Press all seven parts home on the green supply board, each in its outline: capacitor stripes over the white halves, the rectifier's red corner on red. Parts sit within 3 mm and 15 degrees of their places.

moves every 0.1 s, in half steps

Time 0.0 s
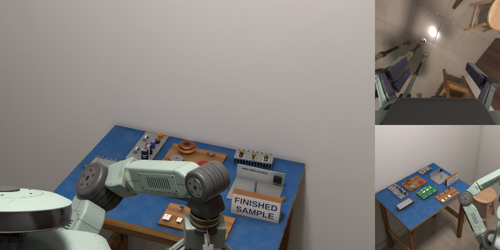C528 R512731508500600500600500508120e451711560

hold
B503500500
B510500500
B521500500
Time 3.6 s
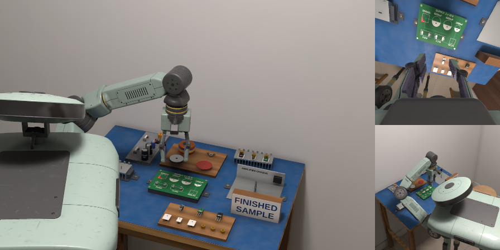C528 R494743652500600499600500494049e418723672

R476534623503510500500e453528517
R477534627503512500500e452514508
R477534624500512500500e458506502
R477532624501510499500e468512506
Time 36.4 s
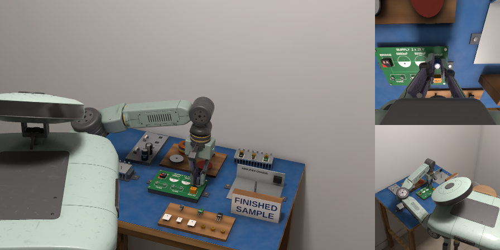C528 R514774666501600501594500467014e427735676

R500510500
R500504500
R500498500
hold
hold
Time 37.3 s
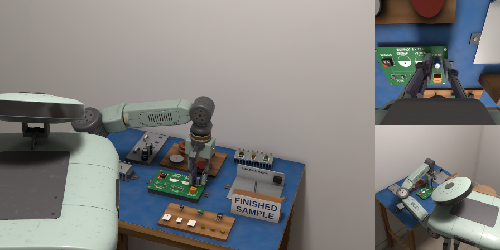C528 R514773666500600501594500467025e427735676

hold
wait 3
R500492500
R500484500
R500474500
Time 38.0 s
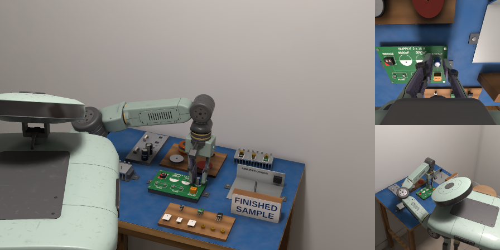C528 R514771666500600501594500467025e428734675

R499468501
R489462512
R477464525500500500512
R459472549499498501500
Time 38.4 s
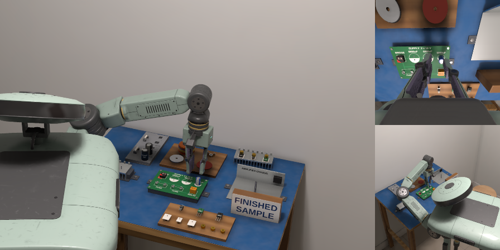C528 R511764670500600501594500467029e426731674

R440480570
R425490586500498500500
R416498594500498500500
R413500597500498500500
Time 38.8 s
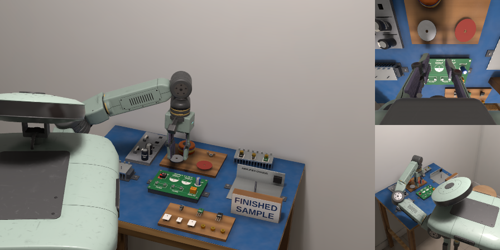C528 R495762688500600500595500468037e413732676

R415502598500498500500
R419504594e439492493
R421508588501498501500e444484490
R431512577501498501500e456494493
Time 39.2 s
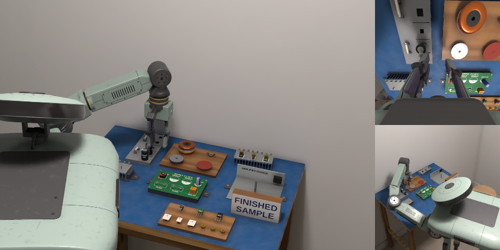C528 R478763707500600500595500469037e400732676

R447518560500498500500
R468518539
R484510518
R496506504
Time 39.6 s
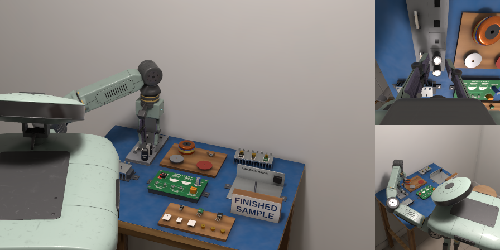C528 R472766714500600499595500470037e396734676

hold
hold
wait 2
R500504500
R500508500
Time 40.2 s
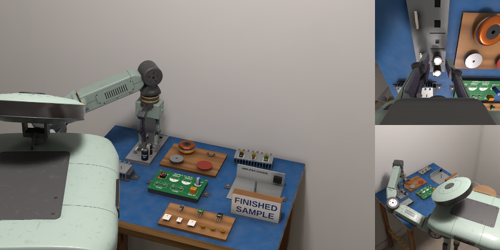C528 R472766714500600500595500470037e395734676

R500516500
R500522500
R500526500
R500526500
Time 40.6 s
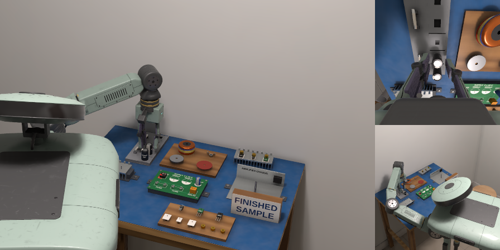C528 R472770714500600500595500470037e394736676

R500520500
R499514501
R500506500
hold
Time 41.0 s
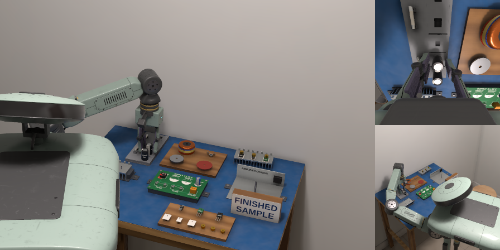C528 R472774714500600500595500470037e394738677

hold
R500500500500500500464
hold
hold
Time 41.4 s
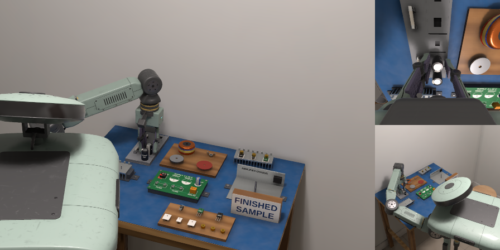C528 R472774714500600500595500470030e394738677

hold
hold
hold
hold
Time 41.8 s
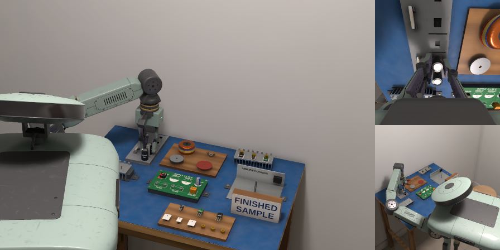C528 R472774714500600500595500470023e394738677

hold
hold
hold
R500484500
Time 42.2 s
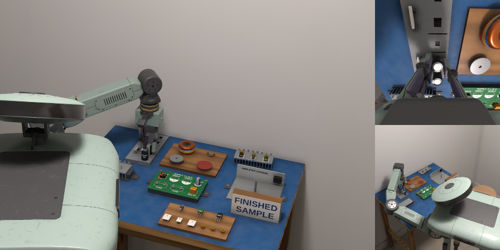C528 R472774714500600500595500470023e394738677

R500466500
R503444497
R507434490
R517440469
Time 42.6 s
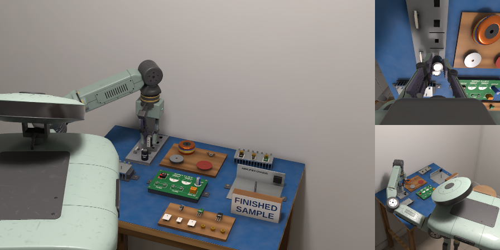C528 R473764713500600500595500470023e396733675

R528456447
R543480425500502500500
R552498407
R555514399
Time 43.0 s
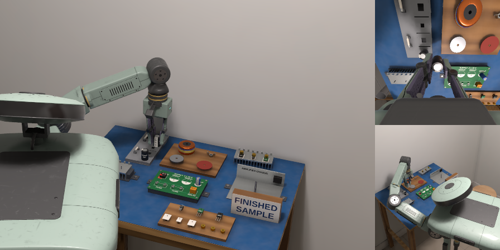C528 R481758699500600500595500469023e400729674

R558520396
R551524404
R548526411
R535528434
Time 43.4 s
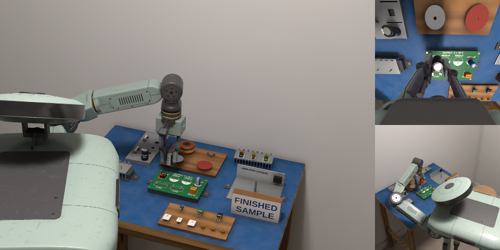C528 R492763678500600500595500469023e405728674

R523528459
R512526481
R505522494
R500516500
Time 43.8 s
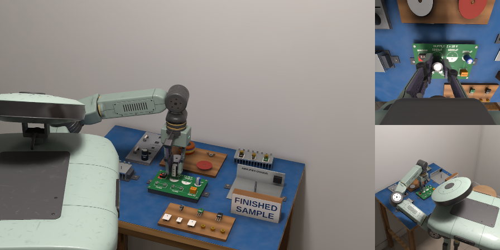C528 R495768672500600500595500469023e408730675

R499510501
hold
R500502500
R500500500500502500500
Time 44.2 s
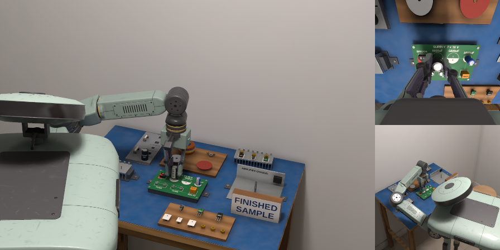C528 R495770673500600500595500469023e407730675

hold
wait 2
R500502500
R500506500
R500508500
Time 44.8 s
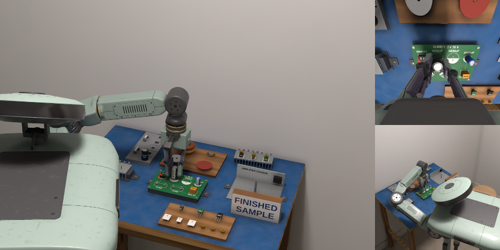C528 R495770673500600500595500469023e407731675

R500508500
R500514500
R500522500
R500530500
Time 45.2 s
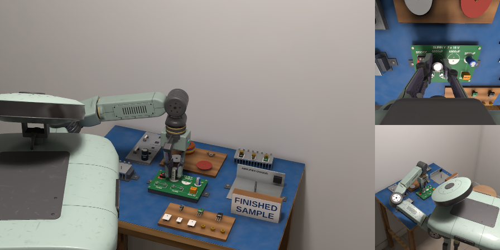C528 R495771673501600500595500469023e407731676

R500538500
R500534500
R500530500
R500522500
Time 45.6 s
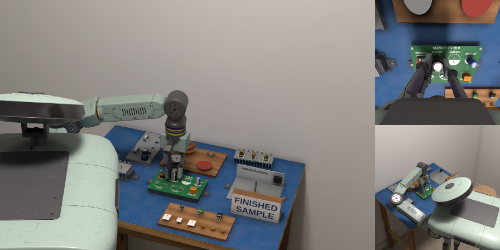C528 R495772673501600501595499469023e407732676

R500512500
R500504500
R500498500
R500496500
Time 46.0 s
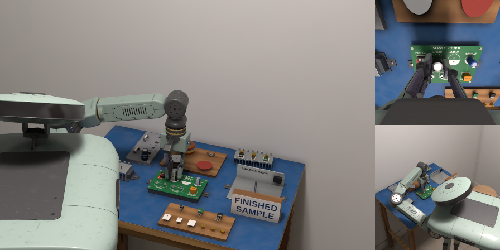C528 R495772673500600500595500469023e407732676

hold
hold
R500500500500500500500
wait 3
R500500500500500500510
hold
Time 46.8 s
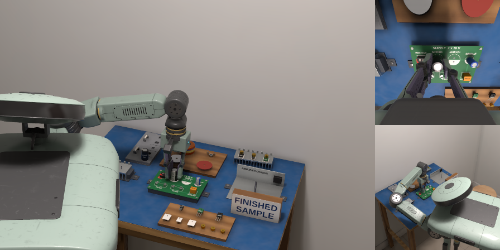C528 R495772673500600500595500469025e407732676

hold
hold
hold
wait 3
R500486500
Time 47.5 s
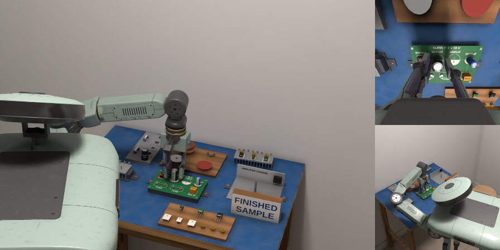C528 R495772673500600500595500469033e407732676

R500470500
R497452503
R492446509
R479454527
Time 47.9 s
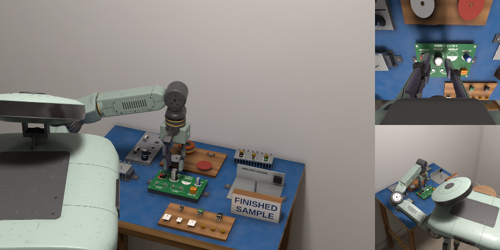C528 R494764673500600500595500469033e407728674

R463470547
R444494568
R434510583499498501500
R427518590
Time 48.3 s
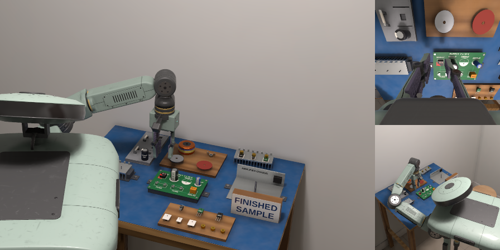C528 R484761686500600500595500469033e399730674

R431520586
R438522576
R452520559
R471514538
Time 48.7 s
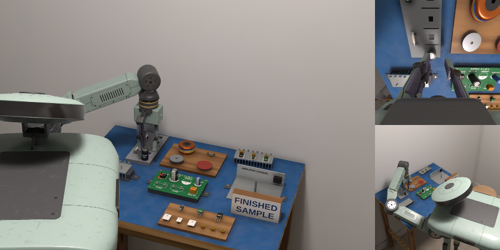C528 R472764701500600499595499470033e390734675

R487508518
hold
hold
R500500500
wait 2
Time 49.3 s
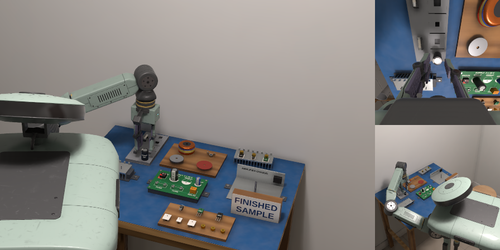C528 R469766704500600499595500470033e389735675

R500504500
R500510500
R500518500
R500524500
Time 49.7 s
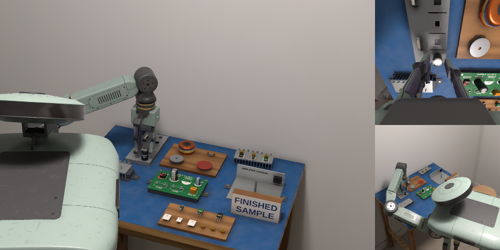C528 R469769704500600500595500470033e389736675

R500526500
R500524500
R500520500
R500514500
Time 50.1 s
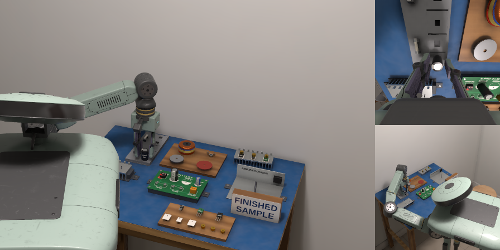C528 R469773704500600500595500470033e388738675

hold
hold
R500500500500500500467
hold
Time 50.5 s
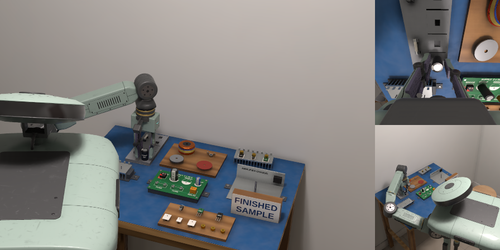C528 R469774704500600500595500470029e388739676

hold
hold
hold
hold
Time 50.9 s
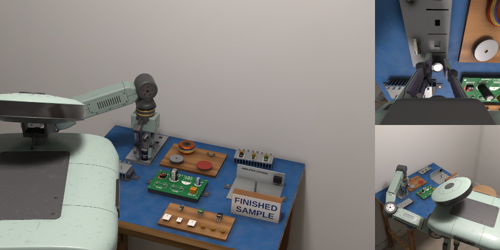C528 R469774704500600500595500470023e388739676

hold
hold
hold
hold
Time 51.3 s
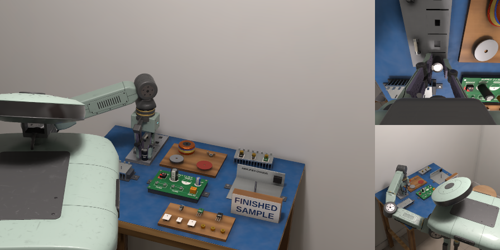C528 R469774704500600500595500470023e388739676

R500494500
R500486500500498500500
R503474497500496500500
R507466493500490500500
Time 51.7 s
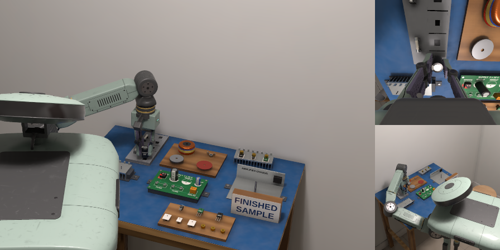C528 R469770704500600499596500472023e388737675

R523458478500472500500
R540454461500450500500
R559450443500428500500
R570454431500414500500
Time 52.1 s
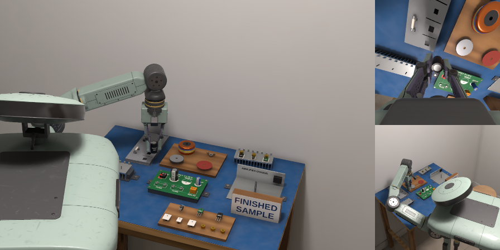C528 R479760695500600500599500512023e395729673

R578460422500404500500
R578470422500400500500e562462485
R581484422500400497500e566492498
R577502426500404497500e562498499
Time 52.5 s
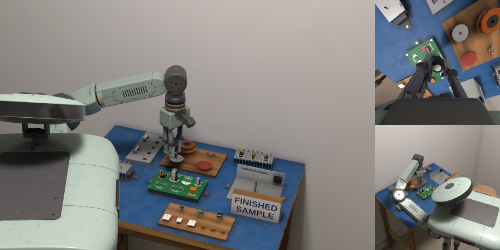C528 R496755678500600500567500574023e408721671

R565518437499418499500e554506503
R548526452499436499500e543514506
R530536470499458499500e525520509
R515536486500480500500
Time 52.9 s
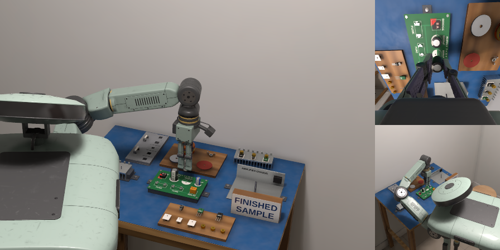C528 R505761670500600500533500594023e417723672

R504534496
R500534500
R499530501
R500524500
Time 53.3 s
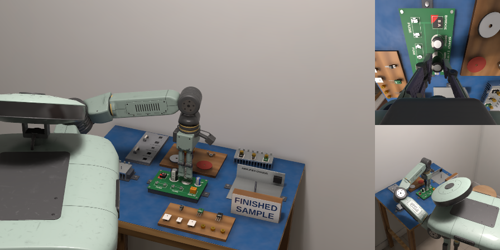C528 R505768669500600500532500595023e417726673

R500516500
R500510500
R500504500
hold
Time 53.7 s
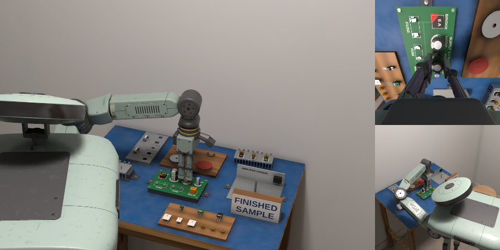C528 R505770669500600500532500595023e416727673

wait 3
R499502501
R499504501499500499500
R499506501
R500508500
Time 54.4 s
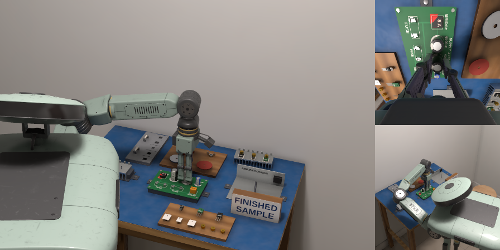C528 R505771670501600499532500595023e416728674

R500514500
R500522500
R500530500
R500538500
